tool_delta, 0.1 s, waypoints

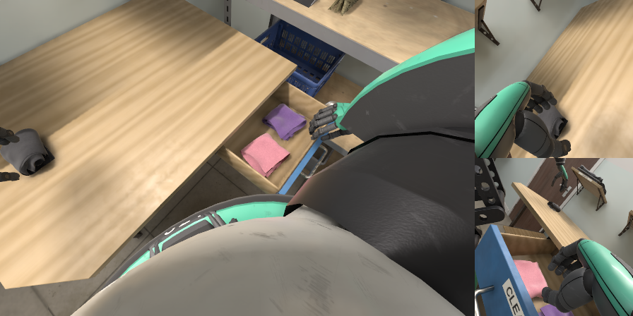R 272 461 271, -41 91 -1, -91 -41 -5, 28, tips 15 25 124, 21 68 125, 4 69 125, -13 69 122, -27 71 109. L -421 339 136, -5 99 14, 35 15 -93, 62, tips 15 -9 125, 21 -86 126, 4 -86 126, -13 -86 122, -28 -88 109. Base. Head -30 62. Camera 1293, 5 92 39, 100 -5 0

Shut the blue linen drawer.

R534467489496487529501t500499500i500500500m500500500r500501500l500501500 L500500500500500500499t500499500i500500500m500500500r500500500l500500500 E501499
